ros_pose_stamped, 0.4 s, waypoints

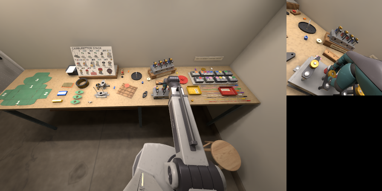R 649 205 976, -2 1 -100, 96 27 -2, 16, tips 15 31 122, 24 62 123, 6 62 123, -8 29 64, -17 31 56. Base. Camera 22 197 1678, 54 19 -82, 34 -94 0
pose: {position: {x: 0.6487, y: 0.2051, z: 0.9762}, orientation: {x: -0.605, y: -0.796, z: 0.004, w: 0.011}}
gripper: {position: 0.0165}
thumb: {thumb_x: 0.0155, thumb_y: 0.0305, thumb_z: 0.1220}
index: {index_x: 0.0236, index_y: 0.0618, index_z: 0.1227}
middle: {middle_x: 0.0063, middle_y: 0.0623, middle_z: 0.1226}
ring: {ring_x: -0.0076, ring_y: 0.0290, ring_z: 0.0637}
little: {little_x: -0.0168, little_y: 0.0311, little_z: 0.0562}
base: {forward: 0.0000, left: 0.0000, turn_left: 0.000}

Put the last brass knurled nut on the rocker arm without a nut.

pose: {position: {x: 0.6485, y: 0.2034, z: 0.9755}, orientation: {x: -0.888, y: -0.460, z: 0.004, w: 0.004}}
gripper: {position: 0.0019}
thumb: {thumb_x: 0.0169, thumb_y: 0.0479, thumb_z: 0.1160}
index: {index_x: 0.0217, index_y: 0.0521, index_z: 0.1205}
middle: {middle_x: 0.0058, middle_y: 0.0520, middle_z: 0.1184}
ring: {ring_x: -0.0079, ring_y: 0.0293, ring_z: 0.0624}
little: {little_x: -0.0166, little_y: 0.0312, little_z: 0.0575}
base: {forward: -0.0002, left: -0.0001, turn_left: 0.000}
